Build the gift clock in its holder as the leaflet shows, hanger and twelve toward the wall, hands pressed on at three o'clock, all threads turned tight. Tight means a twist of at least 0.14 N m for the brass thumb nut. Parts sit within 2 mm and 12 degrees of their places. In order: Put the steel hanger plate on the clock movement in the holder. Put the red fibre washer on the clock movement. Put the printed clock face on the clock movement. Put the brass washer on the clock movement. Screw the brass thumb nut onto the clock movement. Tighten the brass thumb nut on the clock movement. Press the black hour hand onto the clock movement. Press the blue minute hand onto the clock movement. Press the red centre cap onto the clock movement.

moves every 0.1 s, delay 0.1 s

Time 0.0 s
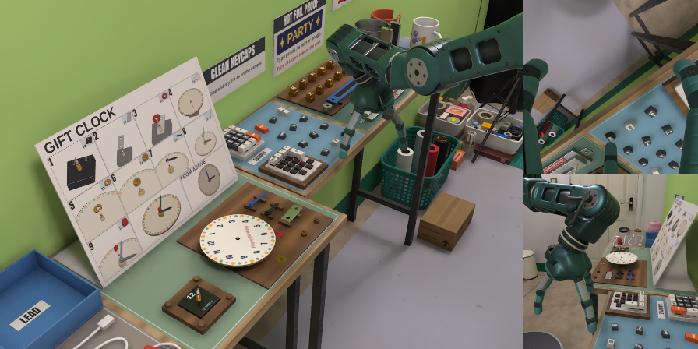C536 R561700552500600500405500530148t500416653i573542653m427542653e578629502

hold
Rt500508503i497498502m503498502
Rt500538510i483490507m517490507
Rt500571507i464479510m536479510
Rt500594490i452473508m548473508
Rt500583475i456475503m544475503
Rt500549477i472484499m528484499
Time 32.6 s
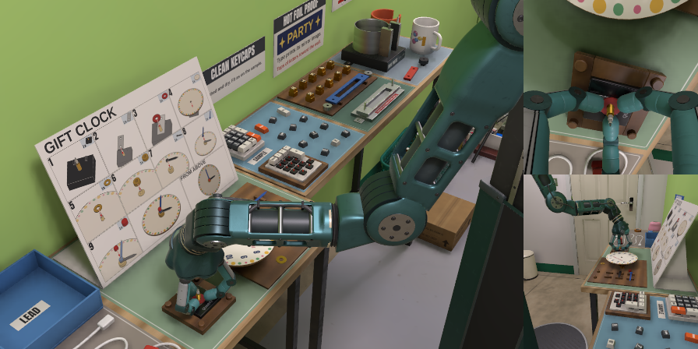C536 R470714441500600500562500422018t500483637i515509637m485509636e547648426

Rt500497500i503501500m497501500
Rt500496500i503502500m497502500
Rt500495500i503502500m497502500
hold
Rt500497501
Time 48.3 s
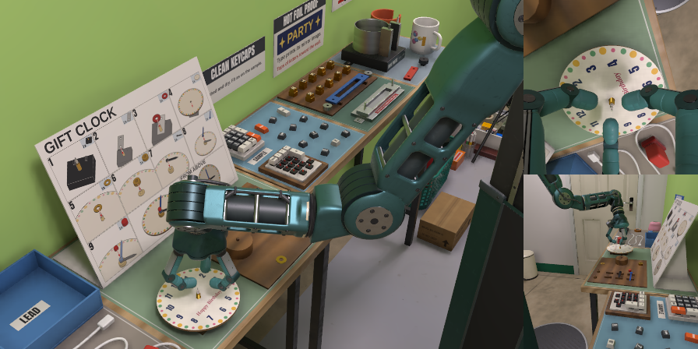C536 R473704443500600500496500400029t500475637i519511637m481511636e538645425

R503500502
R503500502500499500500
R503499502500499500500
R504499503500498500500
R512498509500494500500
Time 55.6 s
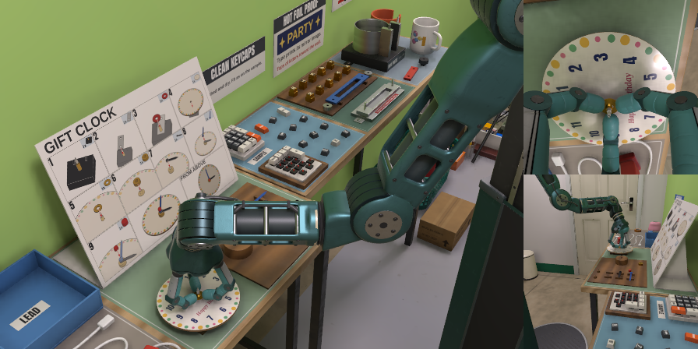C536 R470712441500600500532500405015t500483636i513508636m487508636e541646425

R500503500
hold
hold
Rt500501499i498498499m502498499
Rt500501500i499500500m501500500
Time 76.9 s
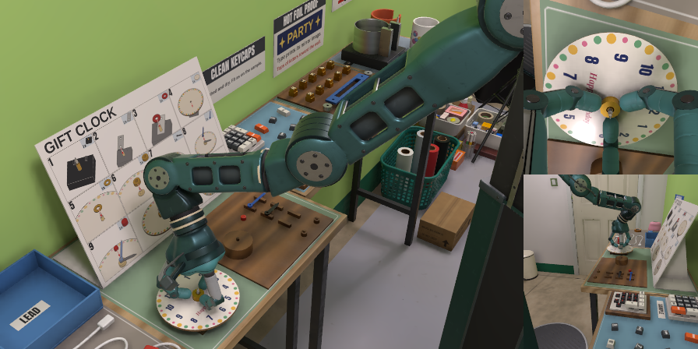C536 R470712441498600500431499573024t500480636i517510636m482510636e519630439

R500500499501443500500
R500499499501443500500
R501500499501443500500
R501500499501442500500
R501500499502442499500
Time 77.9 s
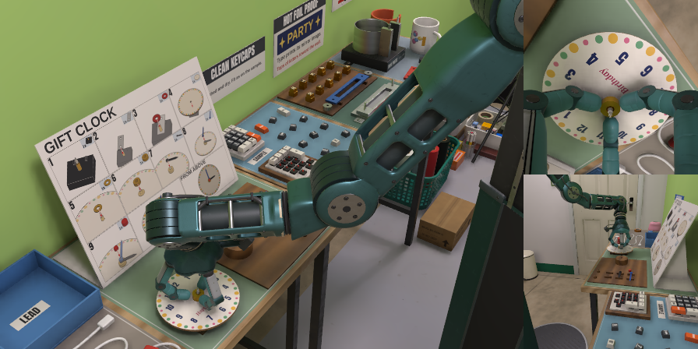C536 R470712441499600499475499403024t500480636i517510636m482510636e530640425

R501500500501442500500
R501501500500443500500
R501501500500445500500
R501501500500448501500
R500500501500453501500t500502500i498499500m502499500
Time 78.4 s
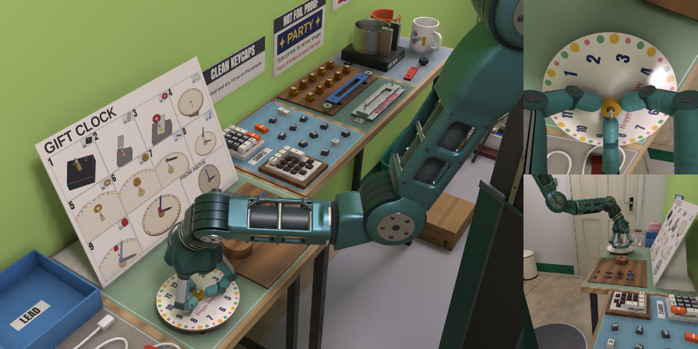C536 R470712441501600500572499430024t500480636i517510636m482510636e548649426

R499500501500470501500t500505500i496498500m504498500
R499500501500488501500
Rt500504500i500500499m504498500
Rt500500499i498499499m502499499
Rt500502498i495497497m505497497
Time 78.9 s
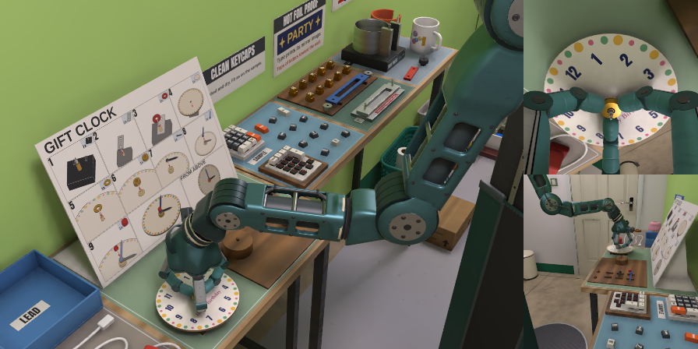C536 R470712441499600500595501469018t500484637i516509637m485509637e552650428

Rt500504496i491495494m507496494
Rt500503498i493496496m506497496
R500500500500502500500t500503498
R501500500500518499500
R501500500500538499500
R500500500500550500500
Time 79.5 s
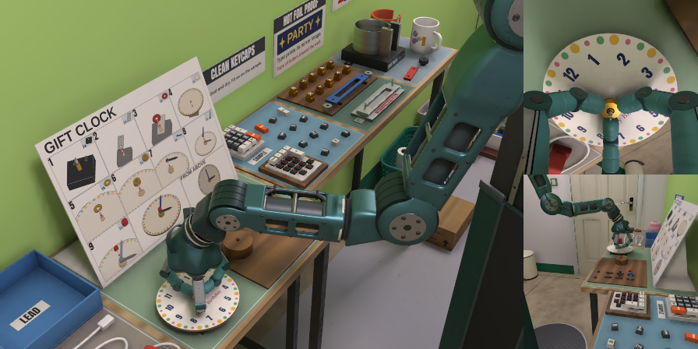C536 R470712441500600500591500460016t500484635i514508636m486508636e552650427

R499500500500555500500t500504498i494496496m507496495
R499500500500557500500i493496496m508495495
R499500500500558500500t500505497i492496495m508495494
R499500500500558500500
R499500500500558500500
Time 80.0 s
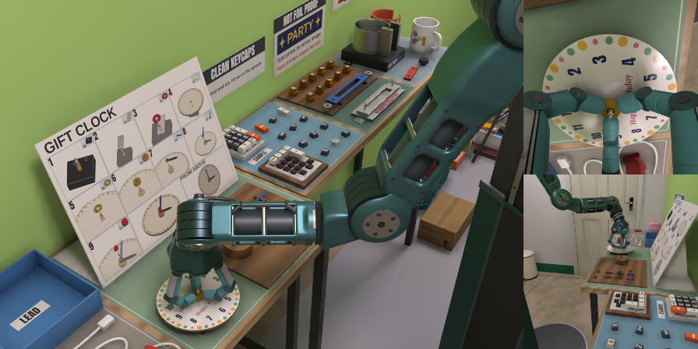C536 R470712441500600499516499401016t500484635i514508636m486508636e539645425

R499500500500558500500
R499500500499558500500
R499500500499558501500
R499500500499558501500
R499500500498558501500
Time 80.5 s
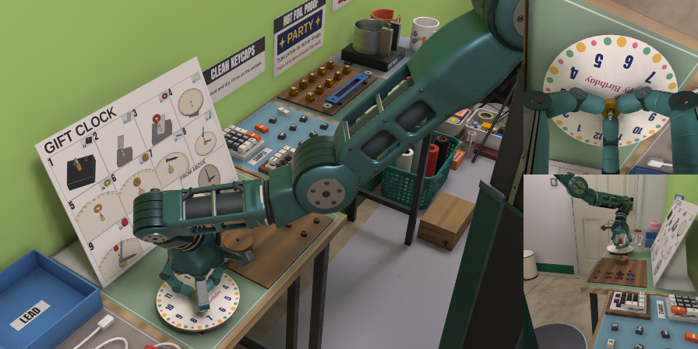C536 R470712441498600501422499438016t500484635i514508636m486508636e519632427

R500500500498558501500
R500500500498558501500
R500500500497558501500
R499500500497558501500
R499500500498558500500
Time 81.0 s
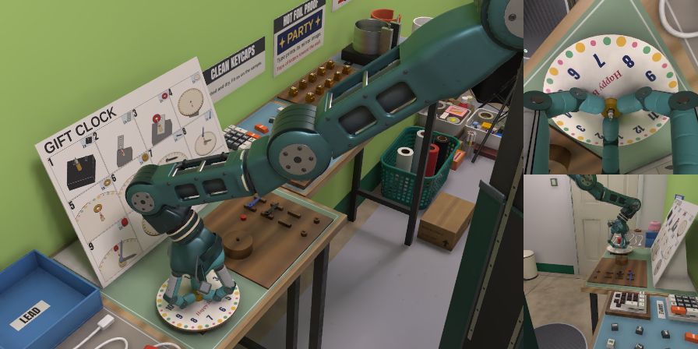C536 R470712441498600502408498538016t500484635i514508636m486508636e514626436

R499500500498559500500
R499501500498559501500
R500501500498558501500
R500500500499559501500
R500500500499559501500
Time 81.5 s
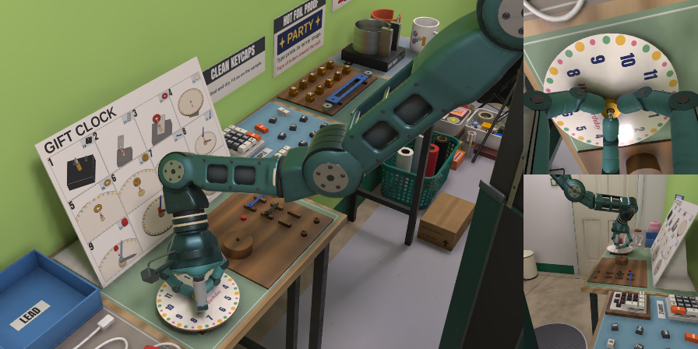C536 R470712441500600501488499599016t500484635i514508636m486508636e529638439

R500501500499559501500
R500501500500559502500
R500500500500559502500
R500500500500556502500
R499501500500552501500
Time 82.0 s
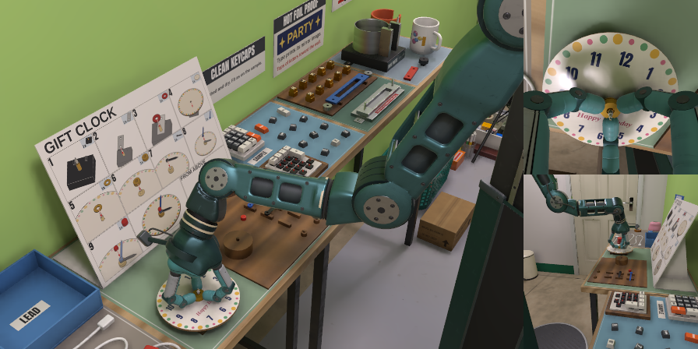C536 R470712441501600500581499558016t500484635i514508636m486508636e547648433

R499500500500543502500
R499500500501525502500
hold
hold
R499500500t500504498i494496496m507495495
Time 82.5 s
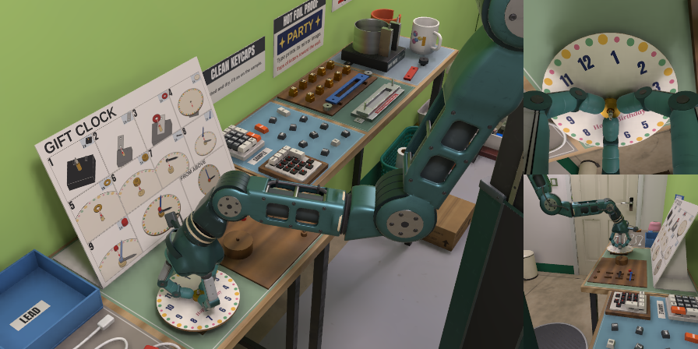C536 R470712441500600500600500502016t500484635i514508636m486508636e552650429

Rt500502499i497498498m503498498
Rt500499500i500500501m500500501
Ri501501500m499501500
Rt500498500i501501500m498501500
Rt500498500i502501499m498501499
Rt500498500
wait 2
R501500500500485500500i501500501m499500501
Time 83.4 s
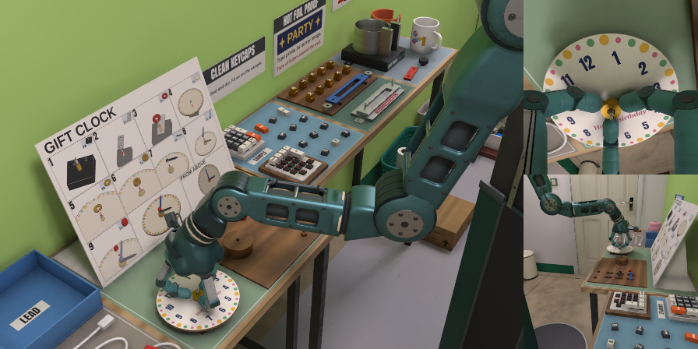C536 R470712441500600500600500502023t500481636i517510636m483510636e552650429

R501499500500465500500t500499501
R500498501500452500500
R499499501500446500500
R498499501500443500500
R498499500499442500500
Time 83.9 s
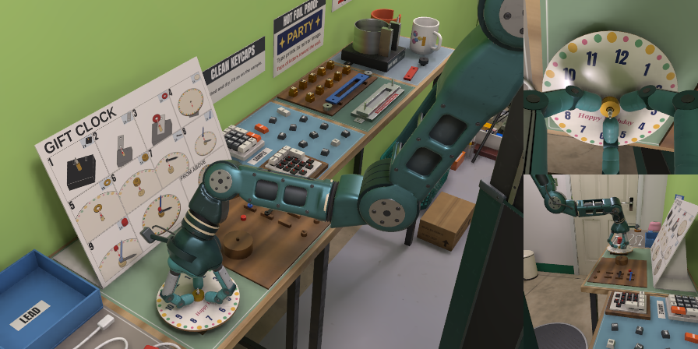C536 R470712441500600501573499569024t500480636i518510636m482510636e547648433

R499499500500443500500
R500500501500443500500
R500500500500442500500
R500499500500442501500
R500499500501442501500
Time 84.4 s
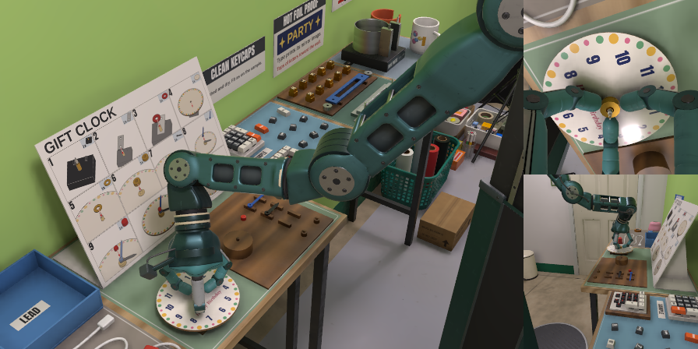C536 R470712441499600500475499597024t500480636i518510637m482510636e529638440

R500500499501443500500
R499500499501443500500
R500499499501442500500
R500499499501442500500
R500500499501443500500
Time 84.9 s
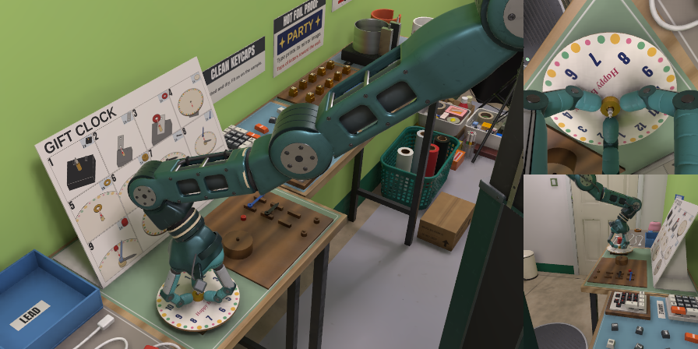C536 R470712441498600500403498525024t500480636i518510637m482510636e514626437

R500500499502443500500
R501500499502442499500
R501500500501442499500
R500500500501443499500
R501500500501443499500
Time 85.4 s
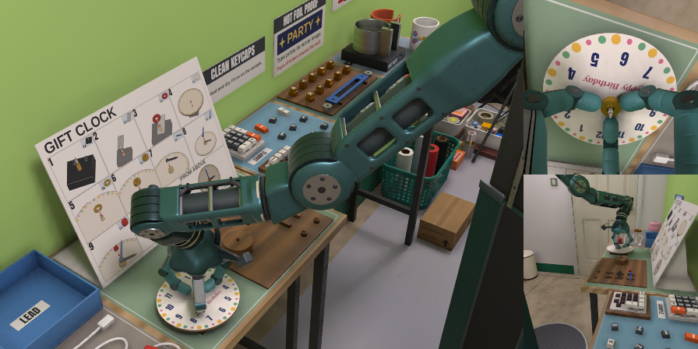C536 R470712441499600499431499428024t500480636i518510637m482510636e520632427

R501500500501442500500
R501501500501442500500
R501501500500443500500
R501500499500443500500
R501500500500443500500
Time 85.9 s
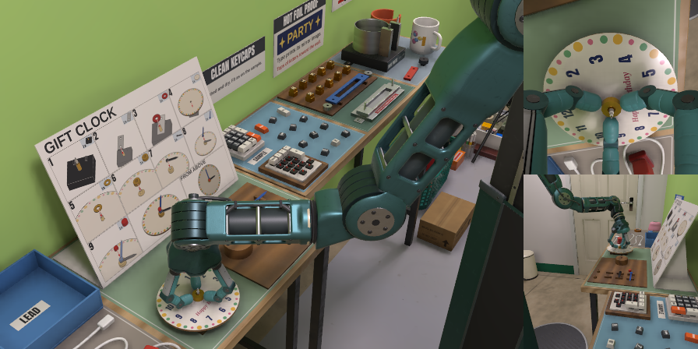C536 R470712441500600499529499404024t500480636i518510637m482510636e538645425

R501501501500444501500
R500501501500448501500
R500500501500454501500t500503500i498499500m502499500
R499500501500471501500t500505500i496497500m504498500
Rt500505500
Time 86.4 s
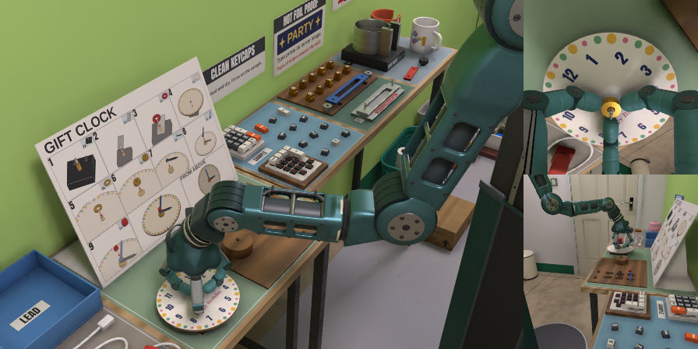C536 R470712441500600500594500466022t500481636i517510637m483510636e552650428

Rt500504500i496497500m504497500
Rt500499500i499499499m501499499
Rt500501498i495497497m504498497
Rt500504496i492496494m507496494
Rt500506496i491495494m509495494
R500500500500503500500
R501500500500520499500
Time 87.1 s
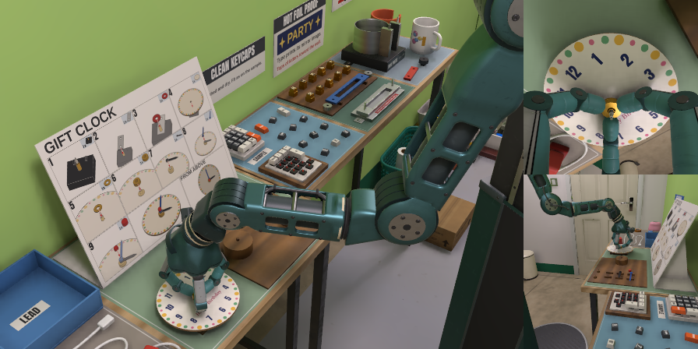C536 R470712441500600500595500469016t500484635i514508636m485509636e552650428

R501500499500539499500
R500501499500551500500
R499501500501555500500
R499501500500557500500
R499501500500558500500
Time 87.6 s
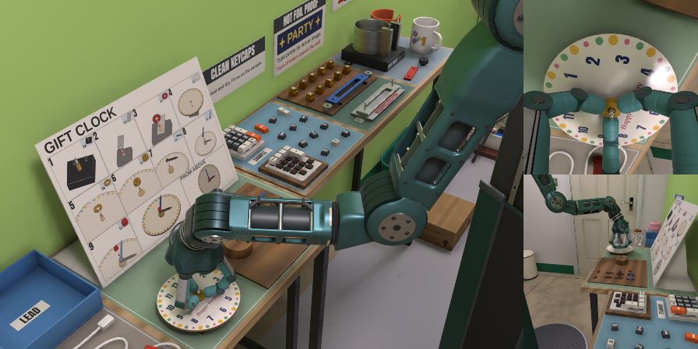C536 R470712441500600500554500416016t500484635i514508636m485508636e545648426

R499500500500558500500
R499501499500558500500
R499501499499558500500
R500500500499558500500
R499500500499558500500
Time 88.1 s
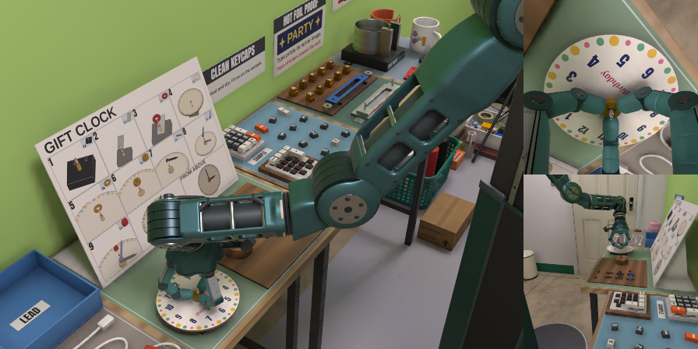C536 R470712441499600500452500412016t500484635i514508636m485508636e526638425

R499501500499558500500
R499500500498558501500
R499500500498558501500
R499500500498558501500
R499500500498558501500
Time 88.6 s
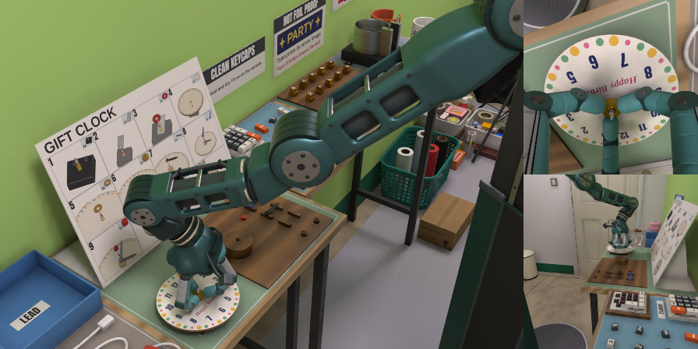C536 R470712441498600502400498498016t500484635i514508636m486508636e512625433

R499501500497559501500
R499501500497559501500
R499501500498558500500
R499501500498558500500
R499501501498559501500
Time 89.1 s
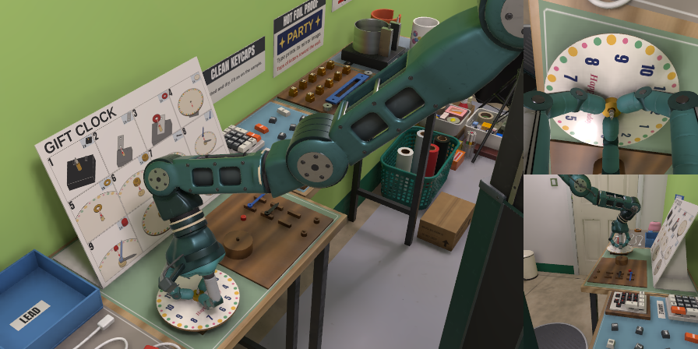C536 R470712441500600501450499586016t500484635i514508636m486508636e522633439

R499501501499559501500
R499501501499558501500
R499501501500558501500
R500501501500559501500
R500501501500559502500
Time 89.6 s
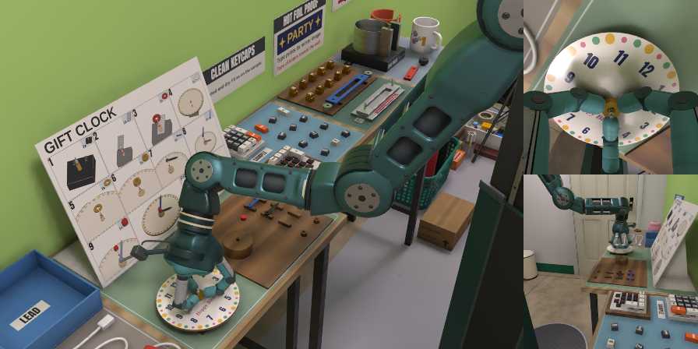C536 R470712441501600501551499586016t500484636i514508636m486508636e541645436

R500501500500556502500
R500501500500552501500
R500501500500542501500
R500501500500523502500
hold
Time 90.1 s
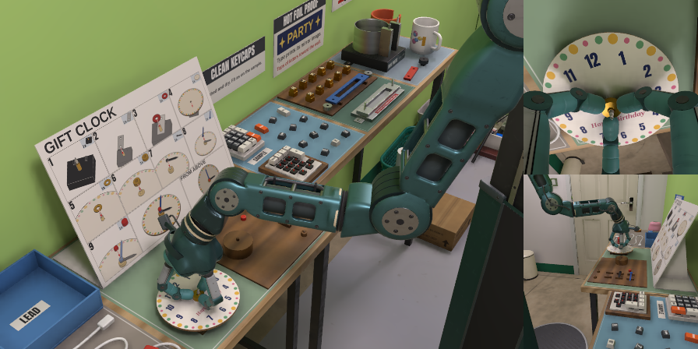C536 R470712441501600500600499508016t500484635i514508636m486508636e551650430

hold
Rt500504498i493495495m507496496
Rt500502499i497498498m503498498
Rt500499500i501500500m499500500
hold
Rt500498500i502501500m498501500
Rt500497500i502501500m498501500
Ri502501500m498501500
Rt500498500
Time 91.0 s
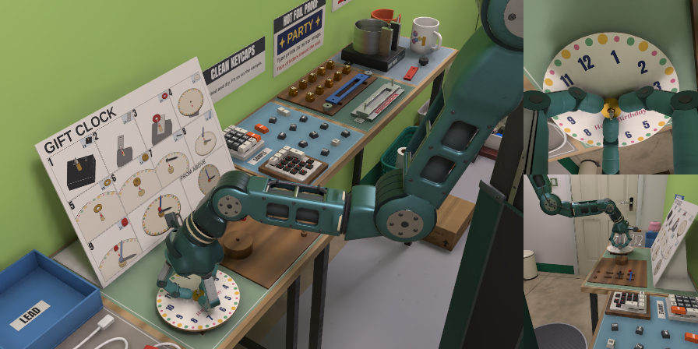C536 R470712441500600500600500502020t500482636i516509636m484509636e553650429

R499499500500499500500
R500499500500484500500
R500499501500465500500t500499501
R500499501500452500500
R499499501500447500500m499500500
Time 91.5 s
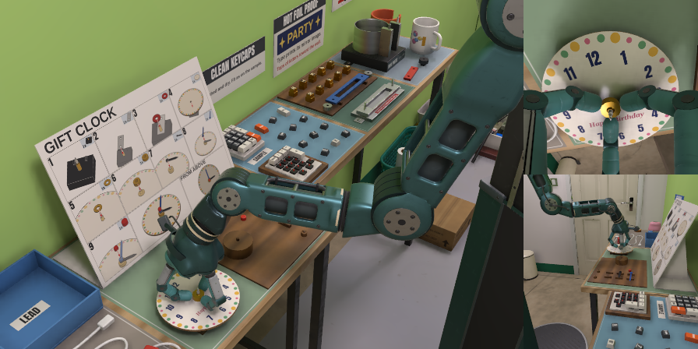C536 R470712441500600500596500526024t500480636i518510637m483510636e551650431

R498499501500444501500
R498499500500444501500
R499500500500444501500
R500500500500444500500
R500499500500444500500
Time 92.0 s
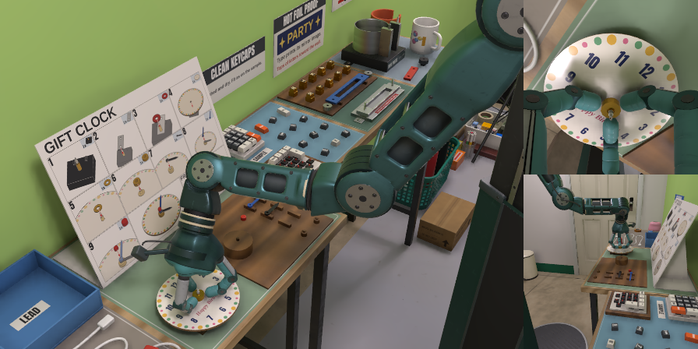C536 R470712441499600501529500596025t500479637i518510637m482510636e537643438

R499499500501443500500
R500500500501444500500
R500500499501444500500
R500500499501444500500
R500499499501444500500
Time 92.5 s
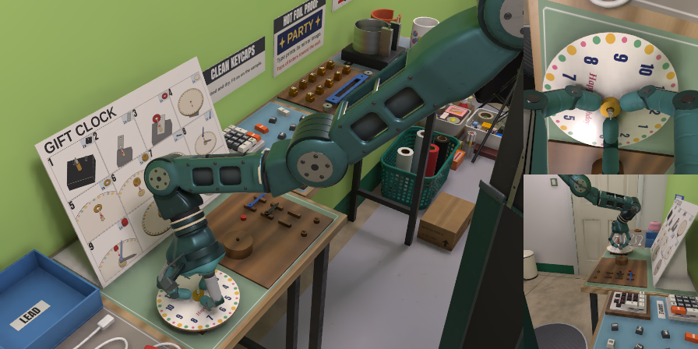C536 R470712441498600501432498574025t500479637i518510637m482510636e519630439

R500499499501444500500
R500500499501444500500
R500500499501444500500
R500500500501444499500
R501500500501444499500
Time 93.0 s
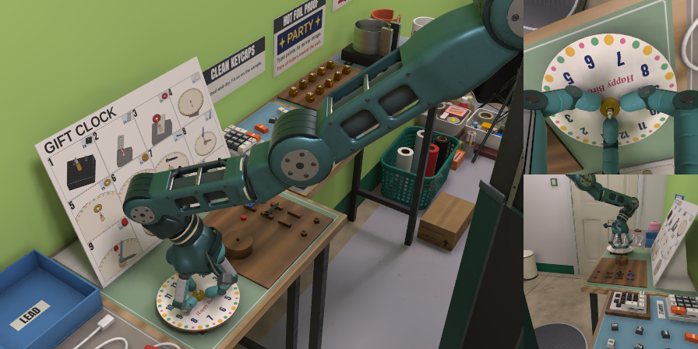C536 R470712441497600500402497479025t500479637i518510637m482510636e514627431

R501500499501443499500
R501501499501443499500
R500500500501444500500
R501500500501444500500
R501501500501444500500
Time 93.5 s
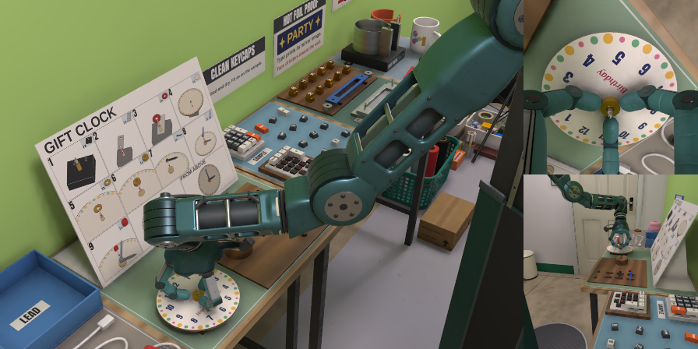C536 R470712441499600499469499405025t500479637i518510637m482510636e529639425

R501501500500444500500
R501501500500444500500
R501500501501456501500t500505500i496497500m504498500
R500500501501478501500
Rt500505500m504498500
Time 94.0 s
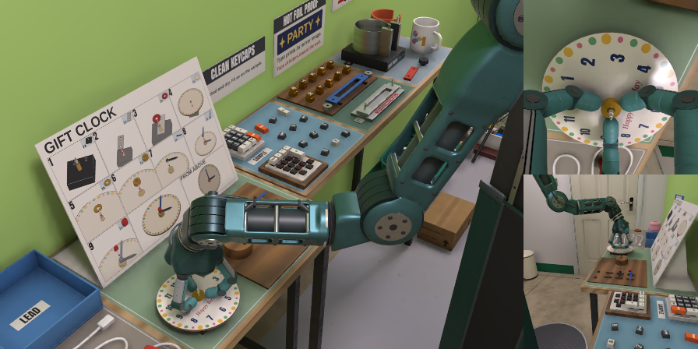C536 R470712441500600500561500421023t500480637i517510637m482510636e546648426

Rt500499500i499500500m504498500
Rt500504497i493496495m506496496
Rt500509493i486492489m512493490
Rt500512492i484490487m514492488
Rt500509494i487492490m511493491
R500500500499512500500
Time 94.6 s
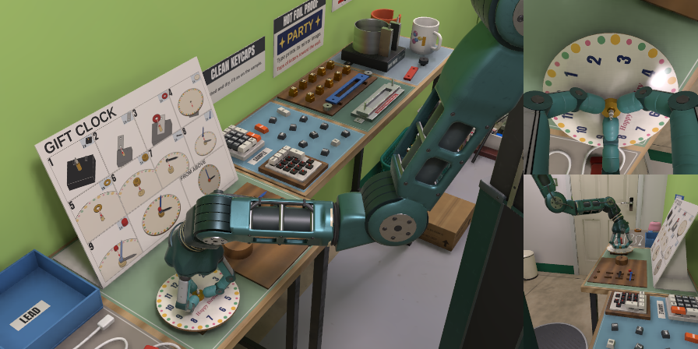C536 R470712441500600501565501424016t500484636i514508636m486508636e547649426

R500500500499534500500t500508495
R500500500500550500500
R500500500500555500500t500509494i486492490m513493490
R500500500500555500500t500510493i484491488m514492488
R500500500500555500500t500512492i483490486m516491486
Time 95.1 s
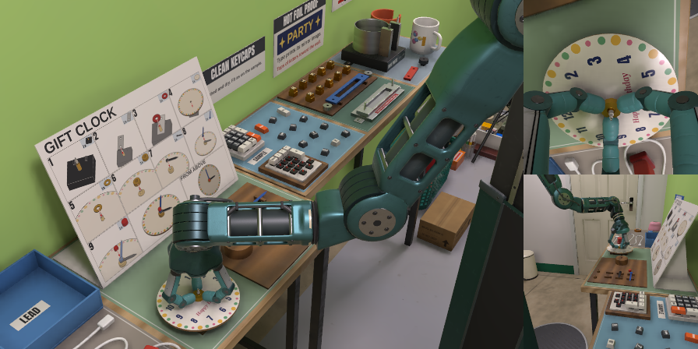C536 R470712441499600500508500400016t500484636i514508636m486508636e537644425

R499500500500555500500i482489486m517491486
R499500500499555500500
R500500500499555501500
R500500500499555501500
R499500500499555500500
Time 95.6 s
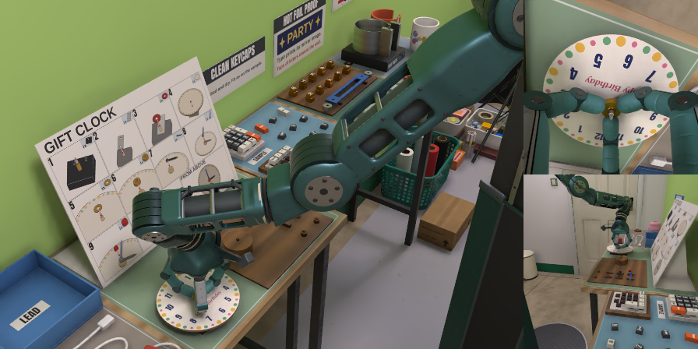C536 R470712441498600500419499441016t500484635i514508636m486508636e519632428

R499500500499555500500t500511493i484490487m515491487
R499500500499555501500t500509495i485491489m514492489
R500500501499555500500t500511493i484490487m515491487
R500500501499555500500t500512492i482489485m517491485
R499500501499555500500
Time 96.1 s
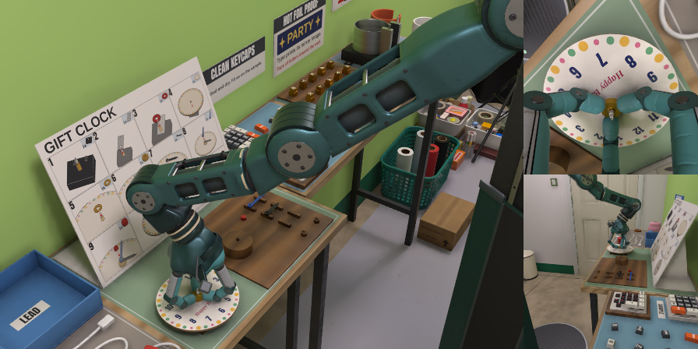C536 R470712441498600500407498537016t500484636i514508636m486508636e513625437

R499500501499556500500
R499500501499556500500
R499500501500555500500
R499500501500555500500
R499500501500556501500
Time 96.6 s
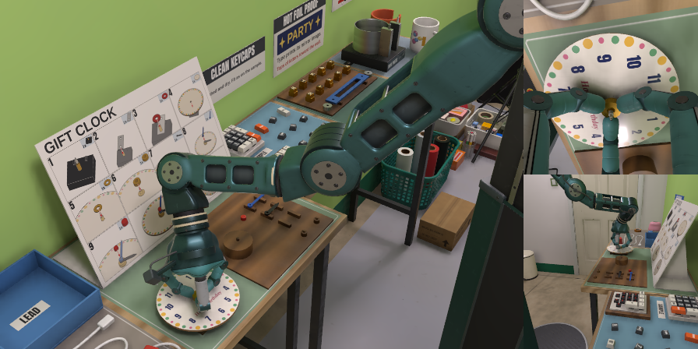C536 R470712441500600500482500598016t500484636i514508636m486508636e528637440

R500500501500556501500
R500500501500556500500
R500500501500556500500
R500500500500544501500
R500500499500522501500
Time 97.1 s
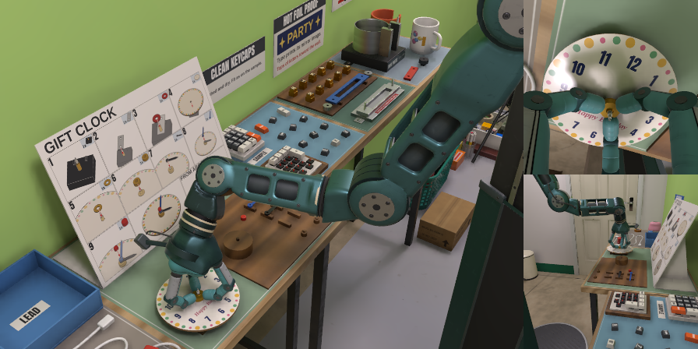C536 R470712441501600500574499567016t500484636i513508636m485509636e546647434

hold
hold
R499501500500515500500
R500501500500530500500
R500502500500536500500
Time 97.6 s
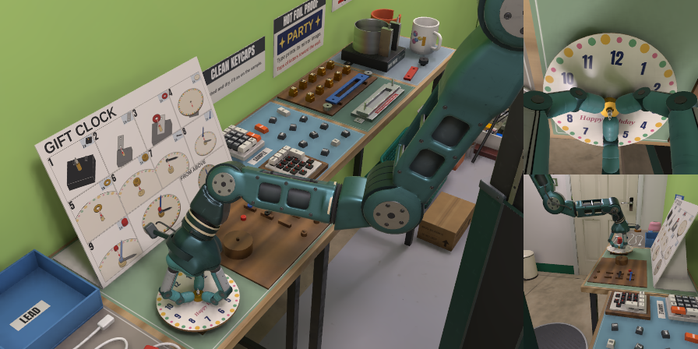C536 R470712441500600500589500545016t500484636i513508636m485509636e549649432

R500502500500534500500
R499502499500521500500
Ri484490486m518489484
R499502499500503499500
hold
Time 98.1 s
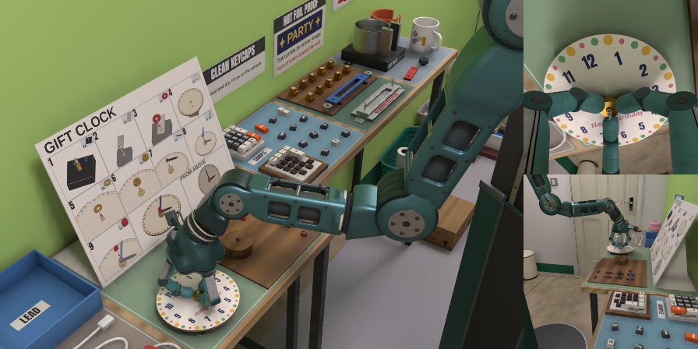C536 R470711441499600500600501503016t500484636i513508636m485509636e553650430

hold
Rt500509494i488492490m514492488
Rt500503498i495497497m505497497
Rt500499500i501500500m499500500
Rt500498500
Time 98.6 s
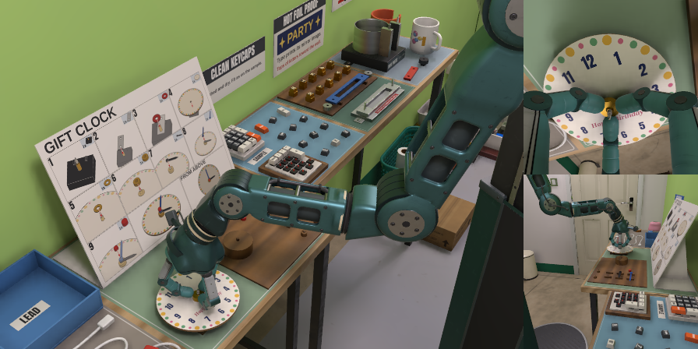C536 R470711441499600500600501502016t500483636i513507636m485509636e553650429

Rt500497500i502501500m498501500
Rt500497500i502501500m498501500
Rt500497500i503502500m497502500
Ri503502500
Ri503502501m499501500
